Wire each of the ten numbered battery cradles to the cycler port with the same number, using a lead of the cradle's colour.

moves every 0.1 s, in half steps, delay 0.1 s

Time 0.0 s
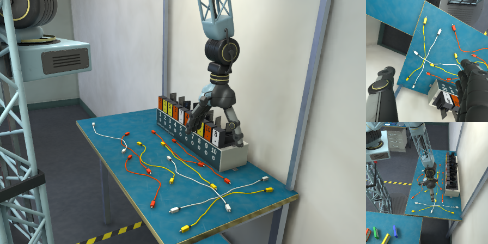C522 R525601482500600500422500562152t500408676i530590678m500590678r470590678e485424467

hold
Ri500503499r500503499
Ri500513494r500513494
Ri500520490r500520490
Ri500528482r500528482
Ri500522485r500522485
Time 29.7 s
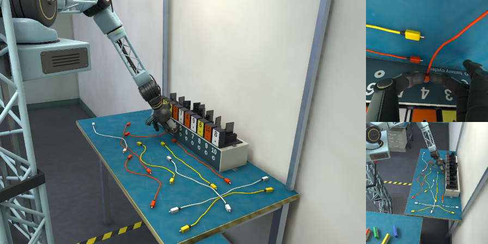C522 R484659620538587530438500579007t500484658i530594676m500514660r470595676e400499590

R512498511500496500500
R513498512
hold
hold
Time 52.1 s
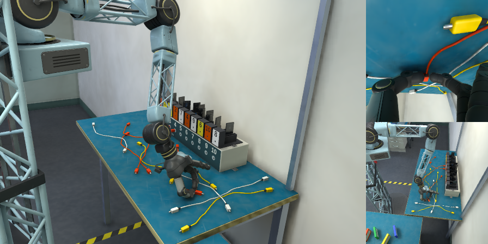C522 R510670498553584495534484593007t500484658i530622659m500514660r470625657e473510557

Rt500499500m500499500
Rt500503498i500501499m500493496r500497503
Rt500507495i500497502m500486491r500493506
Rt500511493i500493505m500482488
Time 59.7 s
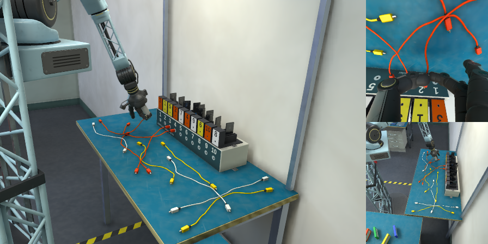C522 R450650635533591526441498580000t500495650i530596676m500512663r470595676e389479589

R532548517509500484500e438596506
R525534514506500489500e466566502
R514516511e480536500
Re490516500
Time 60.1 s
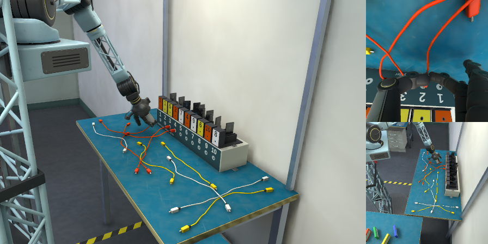C522 R456660638541586530441500581000t500495650i530596676m500512663r470595676e379498591

hold
hold
hold
hold
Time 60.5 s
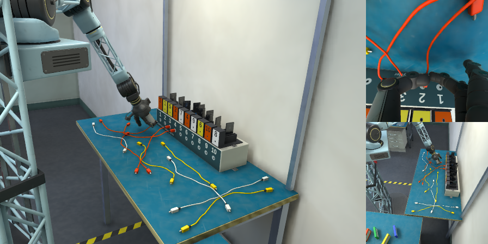C522 R456660639541586530441500581000t500495650i530596676m500512663r470595676e378499591

hold
hold
R500500500
hold
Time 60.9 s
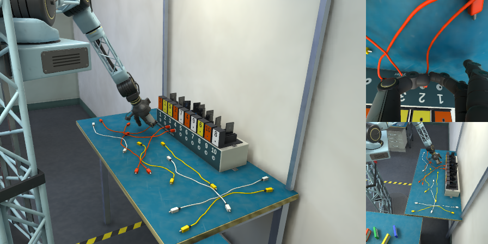C522 R456660639541586530441500581000t500495650i530596676m500512663r470595676e378499591

hold
hold
hold
hold
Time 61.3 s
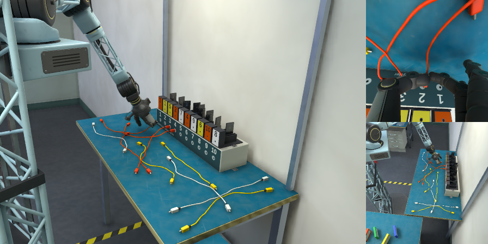C522 R456660639541586530441500581000t500495650i530596676m500512663r470595676e378499591

hold
hold
hold
R490502500503496502500m500482487r500499501
R481504506506494505500t500500504m500483488
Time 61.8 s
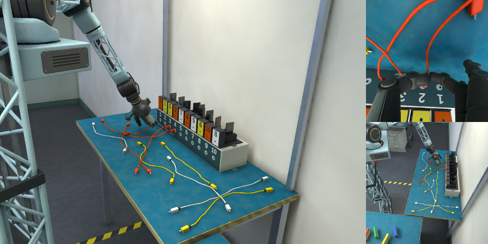C522 R456660639541586530441500581000t500495650i530596676m500512663r470595676e378499591

R476508525511488508500
R479512542514484511500
R485522544514484511500t500500504
R489532534513486510500
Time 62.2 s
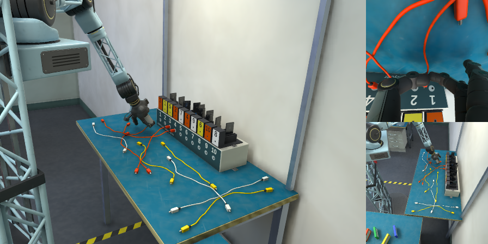C522 R452662643535585539435492576000t500494650i530596676m500512664r470594677e382499591

R493534520508492506500
R498530506
R500516500502498501500
hold
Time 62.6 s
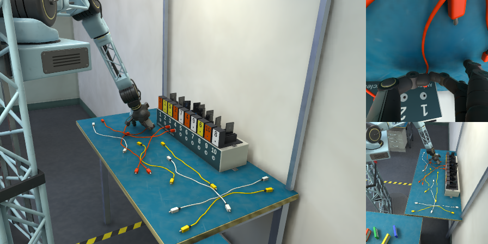C522 R450668648529584546431485571000t500495650i530596676m500512664r470594677e388504591

hold
R500502500
Rt500500503i500500499m500484488r500501499
R500502500t500497505i500504498m500489491r500508496
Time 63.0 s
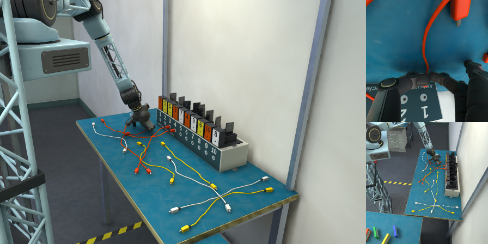C522 R450668648528584546431484570000t500495650i530597676m500512664r470594677e390505591

R500504500t500491507i500510495m500498494r500520489
R500502500t500487507i500517490m500504496r500523486
R500496500t500486508i500517489m500504496r500520486
R500482500t500491504i500516488r500512490
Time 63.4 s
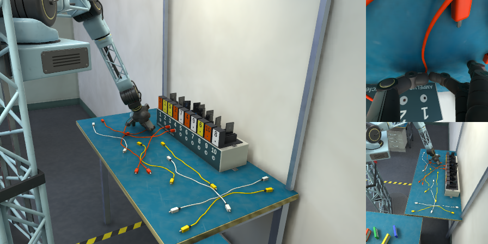C522 R450669648528584546431484570000t500489654i530605671m500512660r470611668e390505591

R500468500497500500500i500514489r500508493
R500458500488504506500t500499500r500505496
R503458500479506512500i500505496
R505464504471506516500
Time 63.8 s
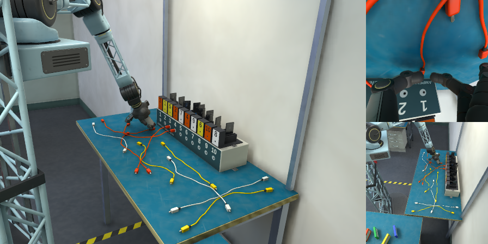C522 R450664648527586543432486571013t500481658i530623658m500517660r470624657e392499591

R505476504468504516500
R505498504478504513500
R502520501490502507500
R498524499
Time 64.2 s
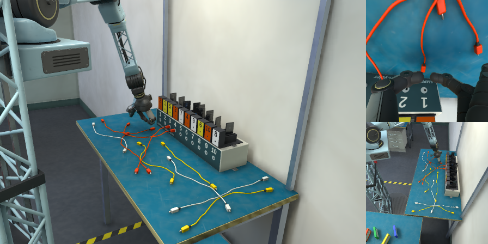C522 R451659649520594526435493576013t500481658i530625657m500517660r470625657e412489588

hold
hold
hold
hold
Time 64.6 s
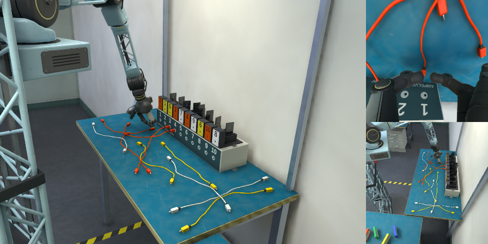C522 R451662648519595525435493576013t500481658i530625657m500517660r470625657e414491588

R503506500509502494500
R508514499517506490500
R508522499525508486500
R512522501528508483500
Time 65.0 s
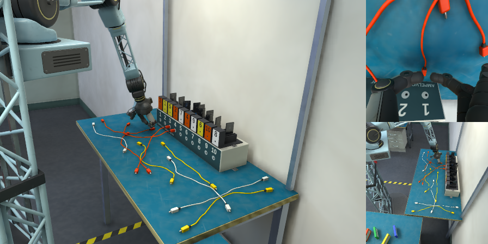C522 R451664648522593530437491577013t500481658i530625657m500517660r470625657e407494589

R510524500522506484500
R506522502516504489500
R503516502
R503508500502500497500
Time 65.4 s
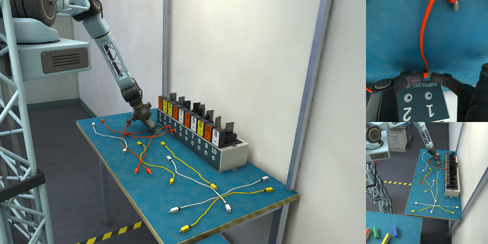C522 R454669649532585542439484578013t500481658i530625657m500517660r470625657e387507591

hold
hold
hold
R501502498
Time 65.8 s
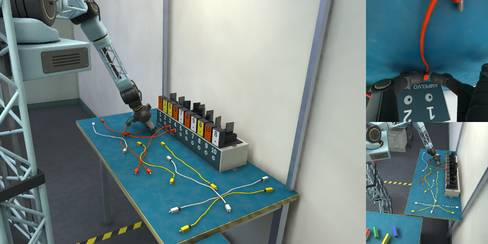C522 R453669649533584543439484578013t500481658i530625657m500517660r470625657e386508591

R500504500
R500506500
R500508500
R501508498
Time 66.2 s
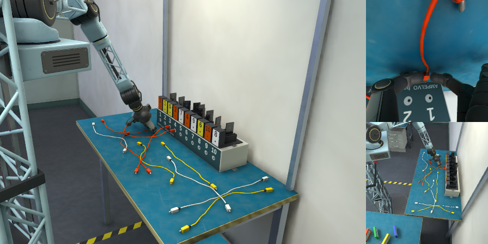C522 R454670649533584543439485578013t500481658i530625657m500517660r470625657e386509591

R501508498
R500500500
hold
Rt500499501
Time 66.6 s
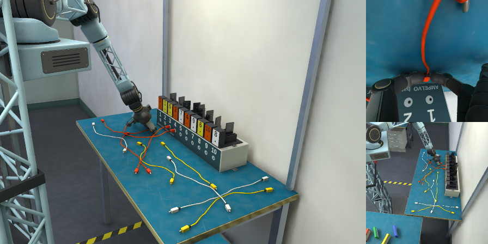C522 R454670649533584542439485578012t500482657i530625657m500517660r470625657e386509591

hold
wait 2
R500500497t500503501m500497500
Rt500504500m500495500
R500500497503500500500t500504500
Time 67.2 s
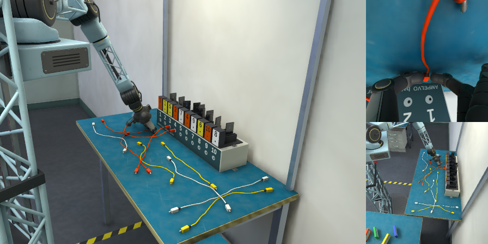C522 R454670649533584542439485578012t500482657i530625657m500517660r470625657e386509591

Rt500504500m500495500
Rt500501499i500499501m500496498r500499501
Rt500502498i500496503m500495496r500497502
Rt500504498i500495504m500492496r500496504
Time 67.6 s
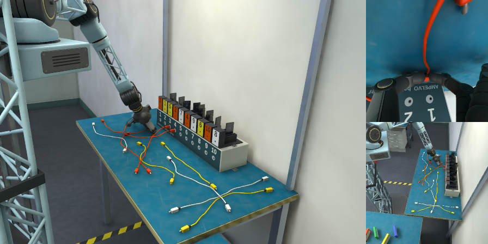C522 R454670649533584543439484578007t500484658i530625657m500514661r470625657e385509591

Rt500505498i500494505m500492496r500495504
Rt500505498i500492506r500492506
Ri500492506m500491495r500492506
R500498500t500505497i500492506r500492506
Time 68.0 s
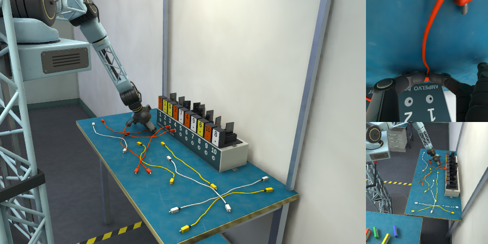C522 R454670649533584543439484578007t500484658i530616664m500514660r470617663e385509591

R500486500i500492505r500492505
R500470500i500492505m500492496r500492505
R500450497498500499500i500492505r500492505
R500438490494502498500i500492505r500492505
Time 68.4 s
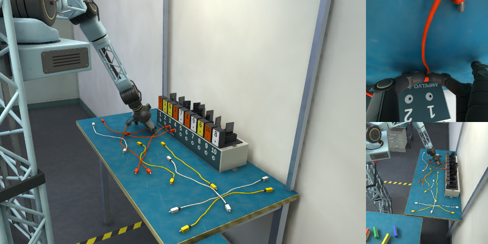C522 R454668649533584544439484578006t500484658i530608669m500514660r470609669e385507591

R501434476491502496500t500504498i500492505r500492505
R503440460486502492500t500505497i500493503r500492504
R504474451484502491500t500506497m500490495
R505510456484502491500i500497501m500489494
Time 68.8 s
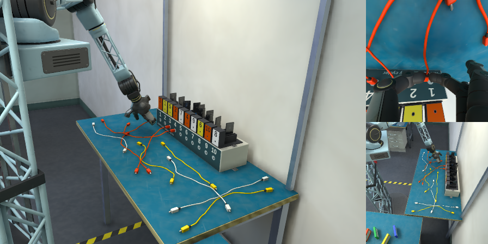C522 R454654643537585537439492579006t500484658i530598675m500514660r470599675e379493590

R513534472488502493500t500507496i500498501m500488494r500497501
R518530493492502497500t500505497i500497501m500492496r500497501
R513516502t500504498i500498501m500494497
Rr500499500
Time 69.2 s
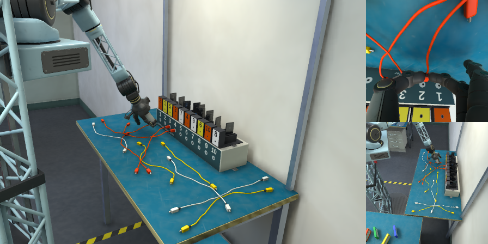C522 R456659638540586531440499580006t500484658i530595676m500513660r470595676e378498591

hold
Rr500501500
R503498500
R511498506
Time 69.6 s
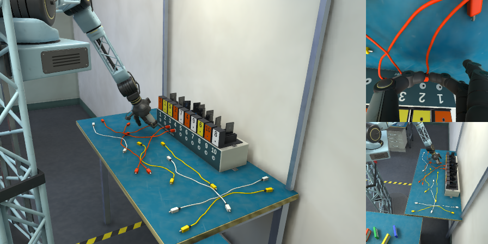C522 R456660638540586530440500580006t500484658i530594676m500513660r470594676e378499591

R522498511
R530500517
R533500520500498500500
R528498516
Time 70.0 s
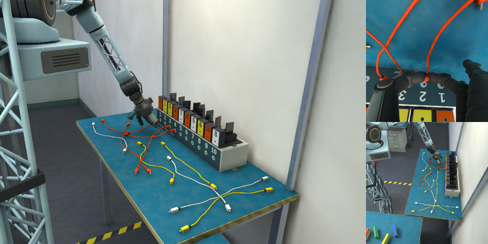C522 R460659640540586530440500580006t500484658i530594676m500513660r470595676e382499591

R522498514
R516498509
R512500507
R509500504
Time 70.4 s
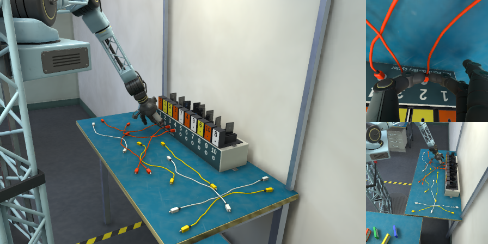C522 R465659643540586531439500580006t500484658i530594676m500513660r470595676e388499591

R506500505
hold
hold
Rt500505497i500501500m500493496
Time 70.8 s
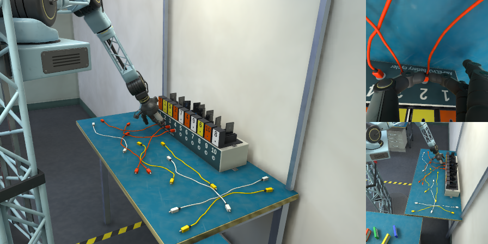C522 R466659644540586531439500580006t500484658i530594676m500513660r470595676e389499591

hold
R503500500t500506496i500502499m500491495r500501499
R508500503t500510494i500503498m500485492r500503498
R512502507t500514491i500502499m500479487r500502499
R514502511t500515490i500500499m500477485r500501500
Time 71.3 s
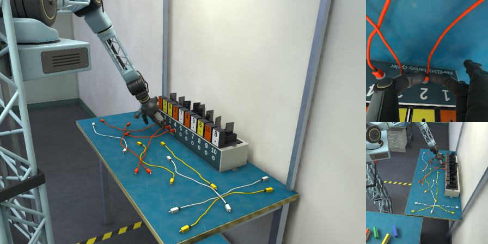C522 R467659644540586531439500580006t500484658i530597675m500514660r470596675e390499591

R516502512i500498501m500476484r500499501
R519500514500496500500r500498501
R519500514500494500500
R516502512
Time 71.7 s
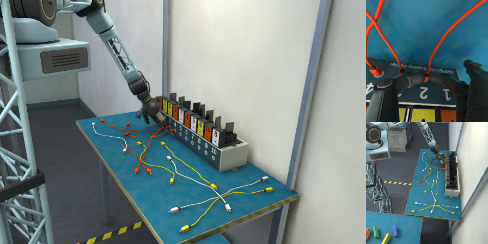C522 R468659646540586531438500579007t500484658i530596676m500514660r470596676e392500591

hold
hold
R504500505t500508496m500487493
R494500501t500500501m500499500
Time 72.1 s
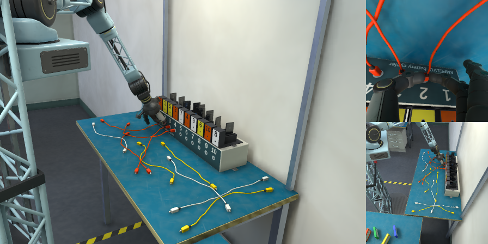C522 R468659646540586531438500578007t500484658i530595676m500514660r470595676e392500591

R494500498t500499500m500501500
R494500498
R490490493t500499499m500502500
R481480488t500498500m500502500
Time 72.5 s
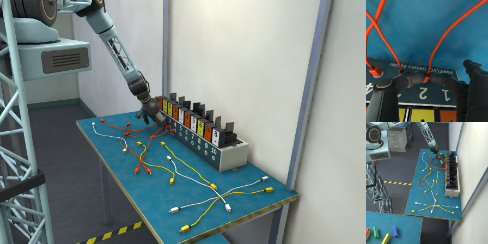C522 R468659645539586532438500578008t500483658i530595676m500515660r470595676e392500591

R474464481500496500500t500498500i500512494m500503500r500512494
R470458470499490502500t500498500i500519489m500502500r500517491
R469466452498478503500i500520488r500517490
R465484434496468505500i500516489r500516489
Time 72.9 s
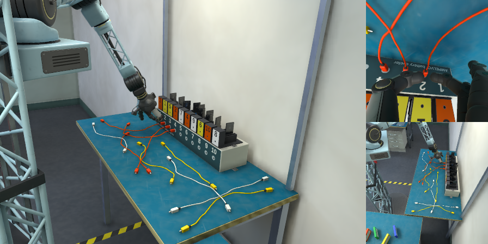C522 R462652641537587533434500575013t500481658i530608669m500517661r470607670e387492591

R462498424495464506500i500512491r500514490
R462504427495462506500i500508493r500511492
R471508428495460506500r500506495
R480508433495460506500i500503498
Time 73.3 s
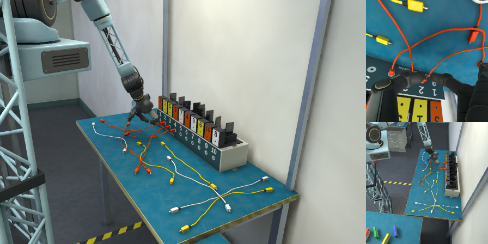C522 R453652625523589540415499552013t500481658i530623658m500517661r470623658e390484590

R493508435495462506500
R503510440494462505500
R510510443494462505500
R518510449494460505500
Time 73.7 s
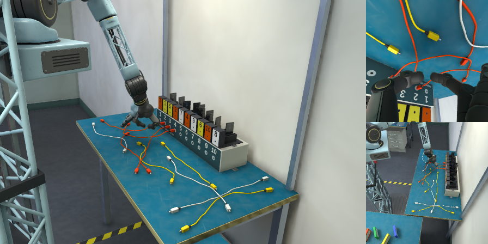C522 R452653614511591541405498531013t500481658i530625657m500517661r470625657e397484589

R527508453494462505500
R537508457494462505500
R545508466492462504500
R555508473492462504500
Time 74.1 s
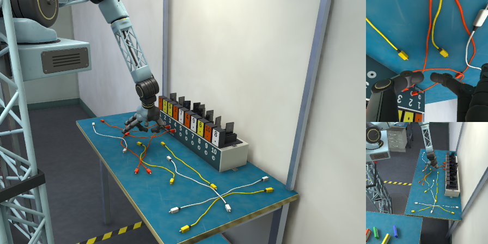C522 R458655604498592538400496504013t500481658i530625657m500517661r470625657e408486588

R562506481493462502500
R568506486493462502500
R564512491493464502500e544536491
R560520493493468500500
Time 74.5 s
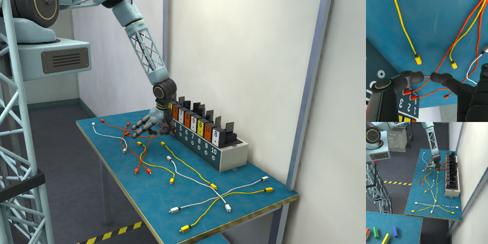C522 R470656601487594531403494477013t500481658i530625657m500517661r470625657e421489585

R539528494496478499500
R520530497498490499500
R503522500
R500508500
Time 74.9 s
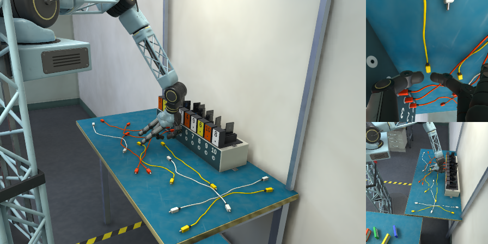C522 R477662599483595526407493464013t500481658i530625657m500517661r470625657e427499584

hold
hold
R498504499506498505500
R500510497512496511500
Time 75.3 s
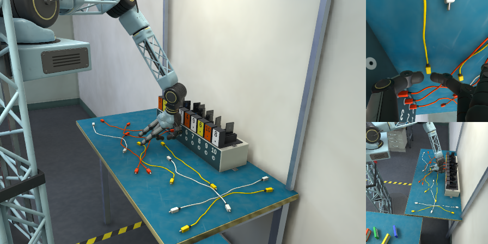C522 R477662600482594528407493464013t500481658i530625657m500517661r470625657e428499584

R501514496515494516500
R501516496518494519500
R498524496518494519500
R498528496518494516500
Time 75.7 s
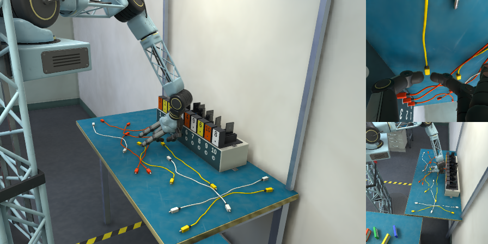C522 R477666599470588537410486459013t500481658i530625657m500517661r470625657e440505579

R500528497512496511500
R500524497t500502500m500498499
R500514500t500505500m500494499
R500508500
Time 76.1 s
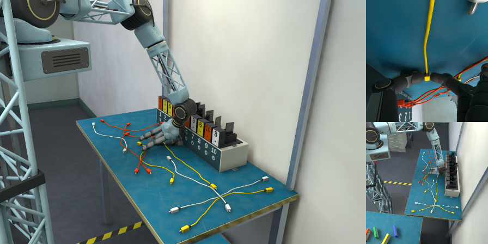C522 R476670599465584541411484456012t500482658i530625657m500517660r470625657e445510576

Rm500495500
Rt500500499m500497498
Rt500504497i500494505m500489494r500497503
Rt500509494i500493506m500483489r500493506
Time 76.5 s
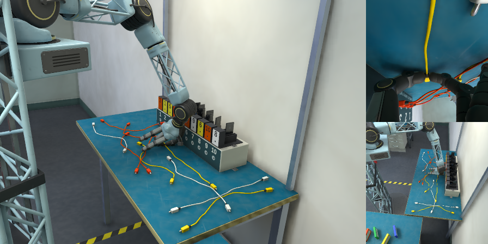C522 R477670599465584541411484456007t500484657i530624658m500514660r470624657e445511576

Rt500510494i500493506m500482489r500491508
Rt500511494i500492506m500481489r500492507
Ri500492506r500492506
Ri500492506r500492505
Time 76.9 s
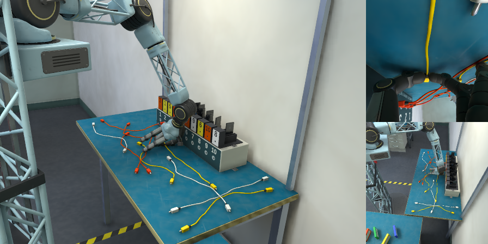C522 R477670599465584541411484456007t500484657i530616664m500514660r470616665e445511576

Ri500492505r500494504
R498502499i500492505r500493504
R500490497t500511494i500492505m500482489r500492505
R501472498i500492505m500483490
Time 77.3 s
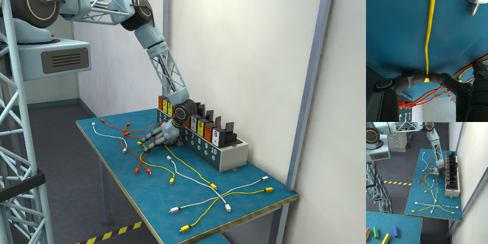C522 R476670599465584541411484457006t500484657i530611667m500513660r470607670e445511576

R507452490500504497500t500510495i500492505r500494503
R513438480498506496500t500507497i500492505m500488494
R521424466496510495500t500505498i500492504m500492496r500497501
R529416454494514495500t500506497i500495502m500491495r500497501
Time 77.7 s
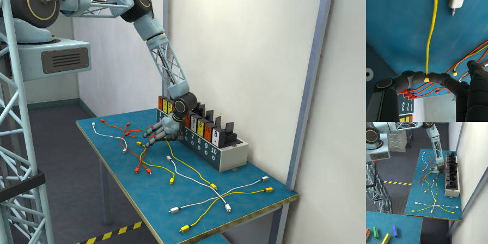C522 R478660596468585541410486459006t500484658i530602674m500513660r470599674e444502577

R535410446492516494500t500505497m500492496r500496502e488414499
R539408441490518493500t500506497i500497501m500490495r500496502
R537408440490518493500t500507496m500489494r500497501
R538408439490518493500t500508496m500487493
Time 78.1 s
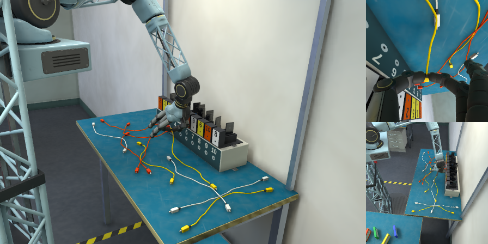C522 R487639583479589540404489473006t500484658i530596676m500513660r470595676e442480576

R541410438489518494500t500509495m500486492
R541410438489520494500t500510494m500484491
R541412438489520494500e488428483
R543412435491520496500e489434482
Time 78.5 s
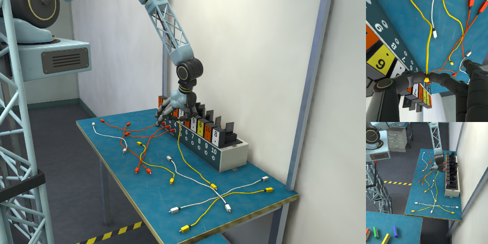C522 R495621570488593536401492488006t500484658i530595676m500513661r470594676e440463572

R546414435492520497500
R548416436491520498500
R549418434491520498500
R549418434494520498500
